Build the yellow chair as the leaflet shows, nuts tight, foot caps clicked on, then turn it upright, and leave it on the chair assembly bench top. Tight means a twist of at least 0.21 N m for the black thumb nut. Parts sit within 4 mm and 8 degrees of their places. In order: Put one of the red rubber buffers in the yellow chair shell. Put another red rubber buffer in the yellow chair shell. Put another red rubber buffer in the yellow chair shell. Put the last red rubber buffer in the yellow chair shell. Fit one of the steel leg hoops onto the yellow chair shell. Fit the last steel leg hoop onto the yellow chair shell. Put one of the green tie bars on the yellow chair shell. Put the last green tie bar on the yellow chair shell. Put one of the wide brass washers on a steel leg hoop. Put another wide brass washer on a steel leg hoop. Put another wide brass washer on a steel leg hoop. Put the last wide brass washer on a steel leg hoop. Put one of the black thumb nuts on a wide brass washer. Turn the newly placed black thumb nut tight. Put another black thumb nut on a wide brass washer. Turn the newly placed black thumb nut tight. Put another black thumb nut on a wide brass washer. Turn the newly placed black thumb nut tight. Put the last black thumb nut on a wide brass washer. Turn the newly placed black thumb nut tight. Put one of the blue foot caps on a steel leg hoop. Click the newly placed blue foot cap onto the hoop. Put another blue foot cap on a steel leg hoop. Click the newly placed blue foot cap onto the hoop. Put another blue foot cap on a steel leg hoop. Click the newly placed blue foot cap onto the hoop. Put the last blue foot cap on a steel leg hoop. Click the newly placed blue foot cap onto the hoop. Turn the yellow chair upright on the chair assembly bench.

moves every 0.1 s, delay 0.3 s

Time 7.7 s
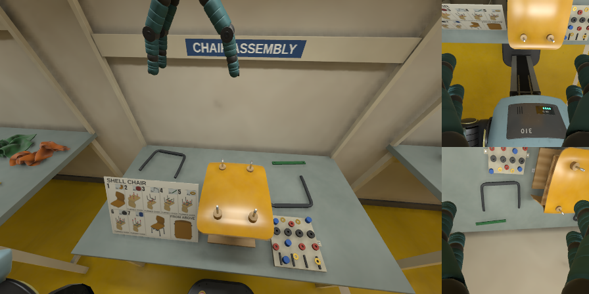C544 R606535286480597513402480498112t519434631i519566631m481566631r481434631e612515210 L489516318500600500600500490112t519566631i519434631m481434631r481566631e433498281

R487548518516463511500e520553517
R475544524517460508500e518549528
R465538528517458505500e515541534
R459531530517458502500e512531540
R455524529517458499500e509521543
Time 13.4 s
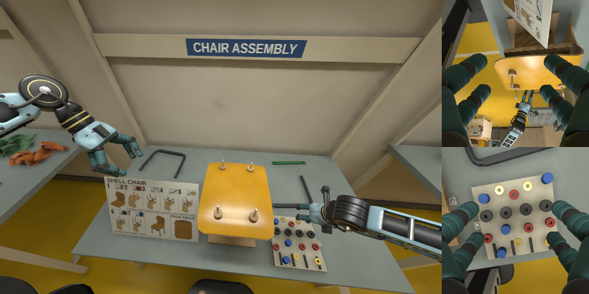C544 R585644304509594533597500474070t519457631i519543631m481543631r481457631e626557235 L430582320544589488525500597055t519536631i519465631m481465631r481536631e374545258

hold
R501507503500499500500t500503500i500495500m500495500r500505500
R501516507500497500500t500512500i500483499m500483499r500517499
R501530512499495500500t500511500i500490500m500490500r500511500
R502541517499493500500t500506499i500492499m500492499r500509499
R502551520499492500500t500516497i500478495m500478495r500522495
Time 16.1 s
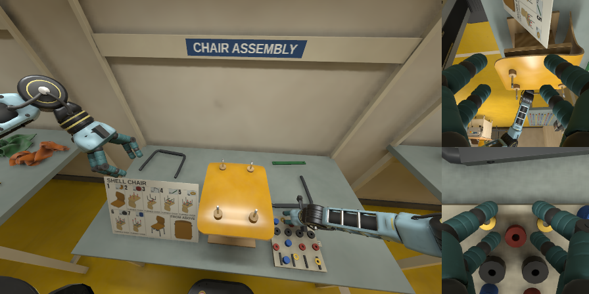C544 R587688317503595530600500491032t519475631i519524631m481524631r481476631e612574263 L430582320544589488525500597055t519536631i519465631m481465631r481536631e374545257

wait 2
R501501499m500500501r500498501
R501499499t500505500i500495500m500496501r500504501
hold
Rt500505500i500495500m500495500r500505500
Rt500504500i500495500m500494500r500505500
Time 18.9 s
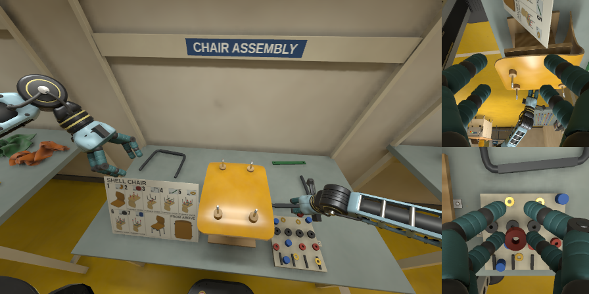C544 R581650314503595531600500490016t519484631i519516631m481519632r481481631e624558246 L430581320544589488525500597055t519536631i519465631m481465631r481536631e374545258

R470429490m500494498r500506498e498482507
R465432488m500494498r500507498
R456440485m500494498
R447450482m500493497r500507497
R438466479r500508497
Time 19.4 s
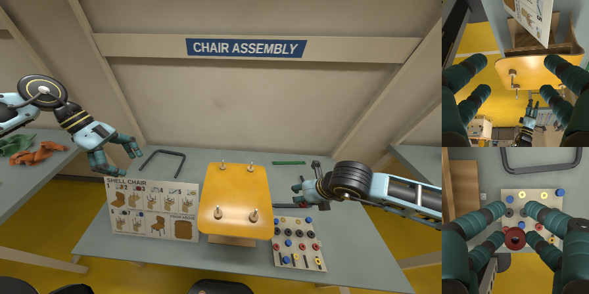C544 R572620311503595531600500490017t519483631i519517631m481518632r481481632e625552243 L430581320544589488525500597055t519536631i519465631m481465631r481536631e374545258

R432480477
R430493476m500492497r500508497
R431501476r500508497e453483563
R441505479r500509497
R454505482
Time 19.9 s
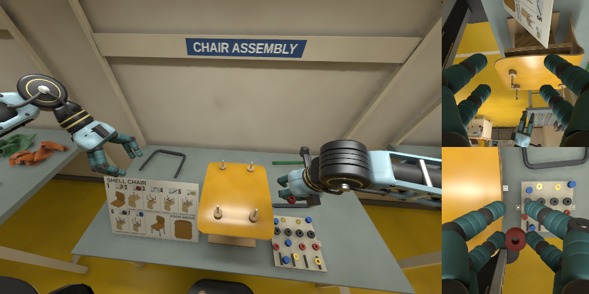C544 R553600306503595531600500490017t519483631i519517631m481518632r481482632e619544258 L430581320544589488525500597055t519536631i519465631m481465631r481536631e374545258

R471503488m500491497
hold
Rr500510497
Rm500490497
hold
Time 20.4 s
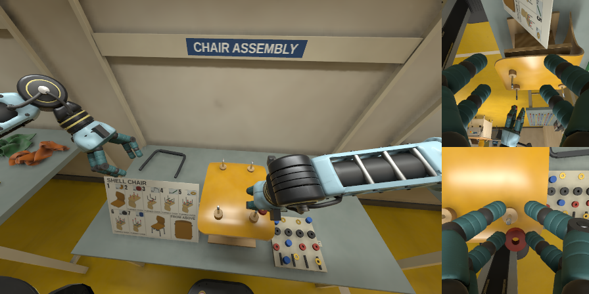C544 R529600298504595531600499490017t519483631i519517631m481518631r481482631e603539278 L430582320544589488525500597055t519536631i519465631m481465631r481536631e375545257

Rr500511497
R500503503
R501508509m500489497
R501512513
R502512511r500511496
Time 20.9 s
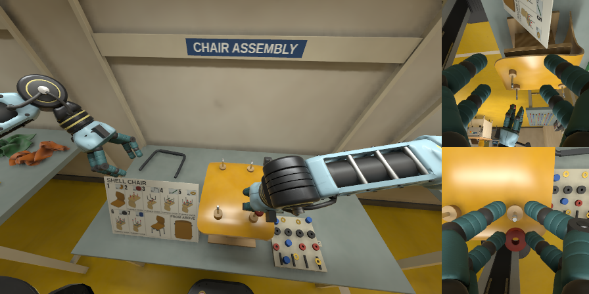C544 R527600297503595530600500490017t519483631i519517631m481518631r481482631e601539279 L430581320544589488525500597055t519536631i519465631m481465631r481536631e374545257

R501510507m500488496
R501508502r500512496
R501507500
R501507499
R501511499m500487496r500512496
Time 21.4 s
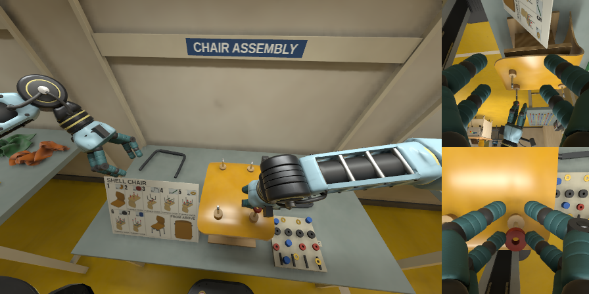C544 R527604301503595530600500490017t519483631i519517631m481518632r481482631e601541280 L430582320544589488525500597055t519536631i519465631m481465631r481536631e375545257

R501517498
R501524498m500487495r500513496
R501529498
R501529499r500513495
R501524499m500487495
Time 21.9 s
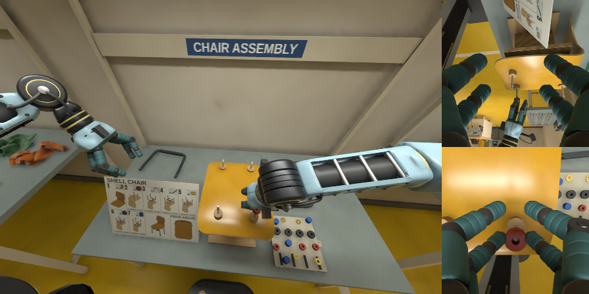C544 R527608302503595530600500490017t519483631i519517631m481518632r481482631e601543280 L430582320544589488525500597055t519536631i519465631m481465631r481536631e375545257

R501516498t500491500i500509500m500496496r500504496
R501508498m500498497r500502497
Rm500499497r500501497
Rm500500498r500500498
Rm500501499r500499499
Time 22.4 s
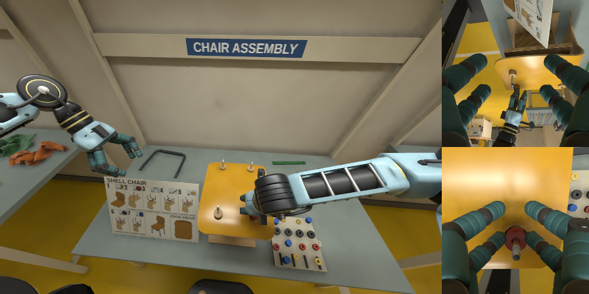C544 R527618302503595530600500490018t519483631i519517631m481518631r481482631e600548282 L430582320544589488525500597055t519536631i519465631m481465631r481536631e374545257

Rm500501500r500498500
Rm500502501r500497501
Rm500504502r500496502
Rm500505502r500496502
Rr500496501
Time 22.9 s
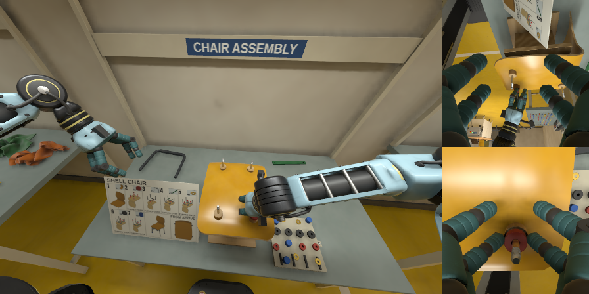C544 R527619302503595530600500490035t519475631i519525631m481520629r481480629e600549282 L430582320544589488525500597055t519536631i519465631m481465631r481536631e375545257

hold
hold
R501490499
R501478499e500486498
R501463499
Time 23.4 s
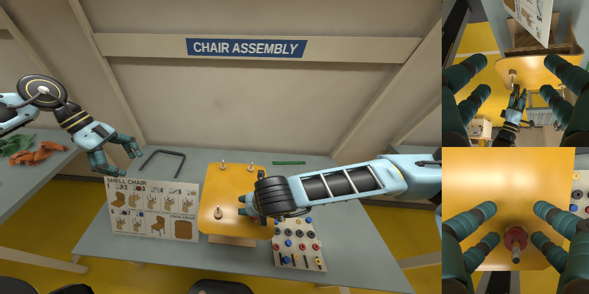C544 R527619302503595530600500490035t519474631i519525631m481525631r481475631e600549282 L430582320544589488525500597055t519536631i519465631m481465631r481536631e375545257

R505453500500503500500
R519454503500515500500r500501500
R536460507500529500500t500501500i500499500m500499500r500500501
R551473510500543500500m500499500r500501500
R562483512500551500500
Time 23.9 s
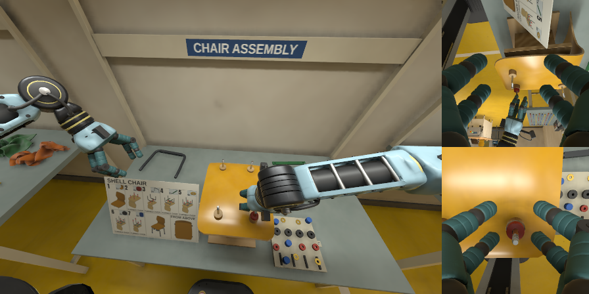C544 R528609302503595531599500489035t519474631i519525631m481525631r481474631e601544280 L430582320544589488525500597055t519536631i519465631m481465631r481536631e375545257

R567494511500555499500r500501500
R570502509500557499500e524505471
R569514503500555499500e522510471
R566526498500552499500e521514471
R560539491500546499500
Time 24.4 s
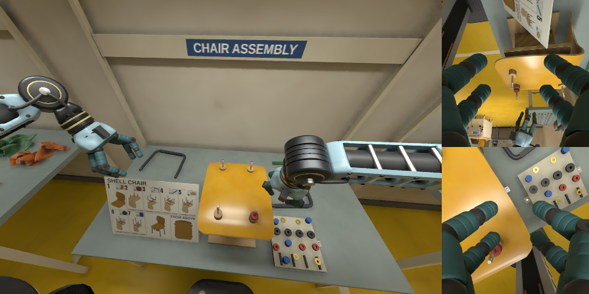C544 R548600306519595523577501436033t519475631i519525631m481524631r481475631e610541271 L430582320544589488525500597055t519536631i519465631m481465631r481536631e374545257

R554549485500540499500
R549555481500535499500
R546558479500532499500
R544559479500530499500
R543559479500529499500
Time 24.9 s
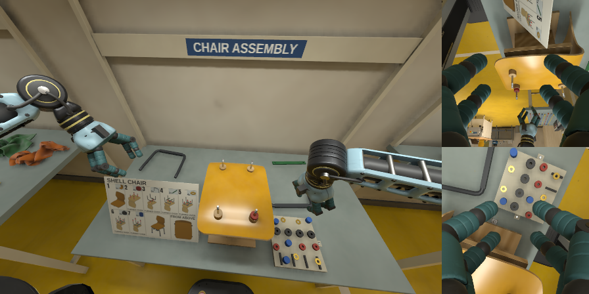C544 R570610304529595508527500404033t519475631i519525631m481524631r481475631e619546259 L430582320544589488525500597055t519536631i519465631m481465631r481536631e374545257

R542559478500529499500
R542558478500529499500
R542558478500528499500
R542558479500528499500
R539560480501528500500e499511499
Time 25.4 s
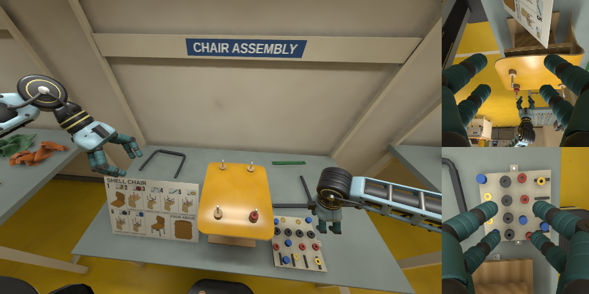C544 R588633296530595495485500401033t519475631i519525631m481524631r481475631e623555249 L430582320544589488525500597055t519536631i519465631m481465631r481536631e374545258

R535562483501527500500
R526564487501525500500
R518564491501522499500
R510556494501518499500
R504544497501513500500
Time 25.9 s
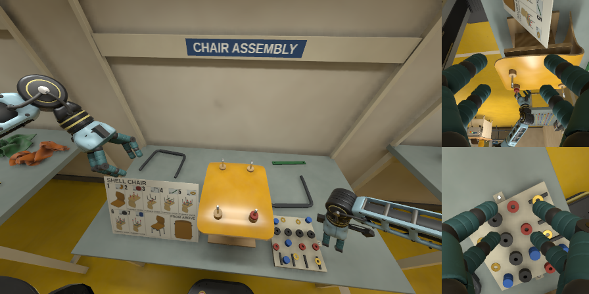C544 R604659288525595482445499416033t519475631i519525631m481524631r481475631e623560246 L430581320544589488525500597055t519536631i519465631m481465631r481536631e374545258

R501526498501508500500
R500513499
hold
hold
hold
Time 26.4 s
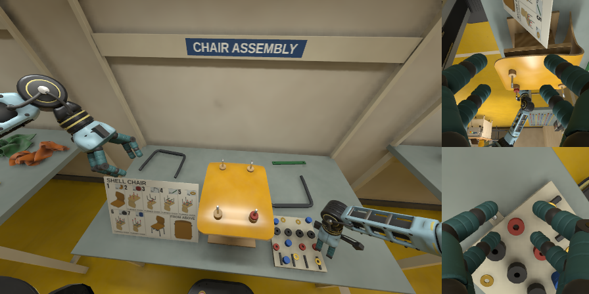C544 R608678286522595477429499430033t519475631i519525631m481524631r481475631e619568253 L430581320544589488525500597055t519536631i519465631m481465631r481536631e374545257

R499507499
R499515499
R499521499
R500522499
R500521500
R500518499
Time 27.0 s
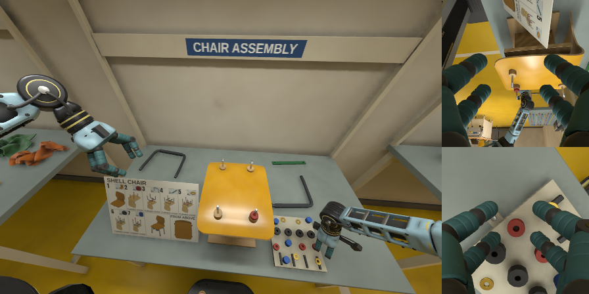C544 R608680286522595478428500430033t519475631i519525631m481524631r481475631e618569255 L430581320544589488525500597055t519536631i519465631m481465631r481536631e374545258

R499512499
R500506499
hold
Rt500505500i500495500m500495500r500505500
hold
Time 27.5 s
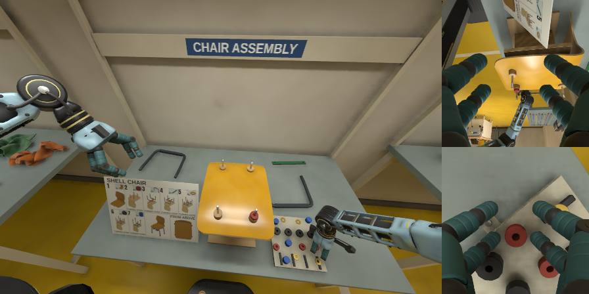C544 R608688286522595477428500430033t519475631i519525631m481524631r481475631e615574258 L430581320544589488525500597055t519536631i519465631m481465631r481536631e374545257

Rt500505500i500495500r500505500
Rt500504500i500495500m500496500r500505500
Rt500503499i500496499m500496499r500504499
Rt500505498i500493497m500491497r500509497
Ri500493497m500491497r500509497
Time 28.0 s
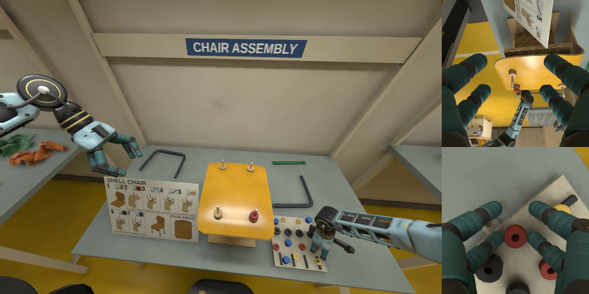C544 R608689286522595478428500430024t519480631i519520631m481520631r481480631e615574258 L430581320544589488525500597055t519536631i519465631m481465631r481536631e374545257

Rt500505499i500493498m500489497r500511497
Rm500490497r500510497
hold
Rt500495502i500506503m500498501r500502500
Rt500495502i500507503
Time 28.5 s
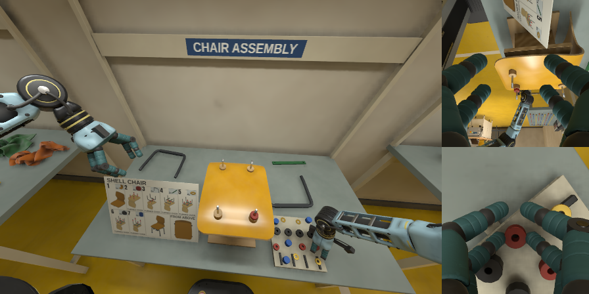C544 R608689286522595478428500430009t519487629i519512628m481519631r481482631e615574258 L430581320544589488525500597055t519536631i519465631m481465631r481536631e374545257

Rm500497500r500503500
Rm500496499
R500495499m500495499r500505499
R500485499
R499472500500499500500m500495499r500506499e510482492
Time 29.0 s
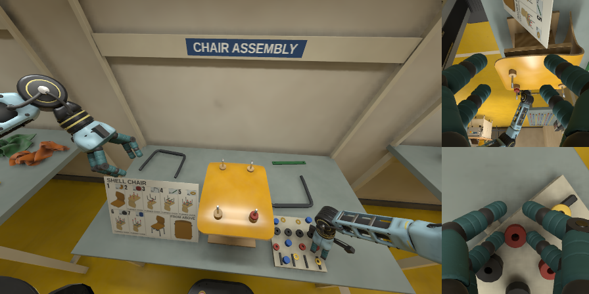C544 R608689286522595478428500430015t519484631i519516631m481519632r481481632e615574258 L430581320544589488525500597055t519536631i519465631m481465631r481536631e374545258

R498459501500498500500m500494499e513476489
R493449505500495500500m500494498r500507498
R486442510500490500500m500493498
R479438516500485500500r500507498
R473436520499480500500m500493498r500508498
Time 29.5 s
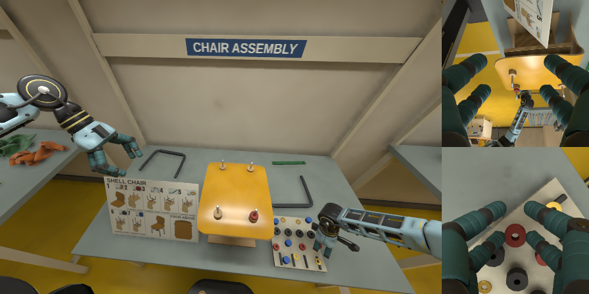C544 R607680286522595478429500429016t519484631i519516631m481519632r481481632e617570256 L430582320544589488525500597055t519536631i519465631m481465631r481536631e374545257

R470435522499479500500m500492497r500508497
R469435522499478500500
R467435523499479500500r500509497
R466436523499479500500m500491497e496481514
R465436523499480500500e493481519
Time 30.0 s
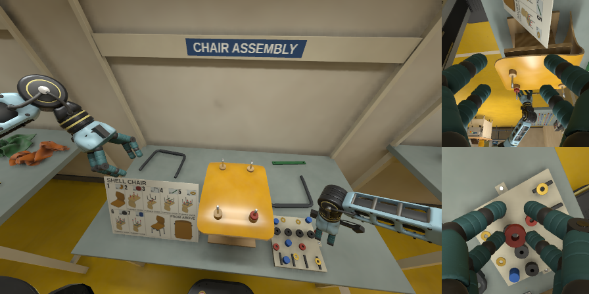C544 R598656294526595484447500415016t519484631i519516631m481519632r481481632e621561251 L430582320544589488525500597055t519536631i519465631m481465631r481536631e374545258

R463437523500481500500r500510497e492480522
R463438522500482500500m500490497e488481524
R462438522500482500500r500511496e485479526
R461439523499482500500
R459440524499482500500m500489496
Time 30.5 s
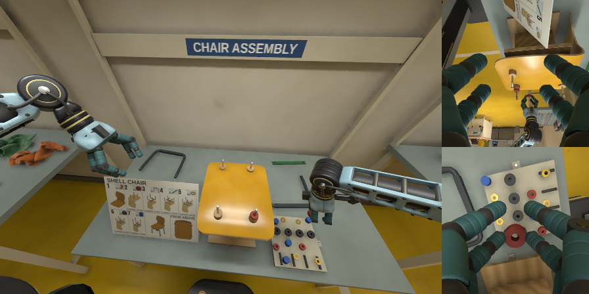C544 R585631303529595492472500404016t519484631i519516631m481518632r481482632e620554256 L430582320544589488525500597055t519536631i519465631m481465631r481536631e374545258

R457443528499482500500r500511496
R453450532500481500500
R449460536500480500500m500488496r500512496
R446470540500480500500
R444482543500480500500
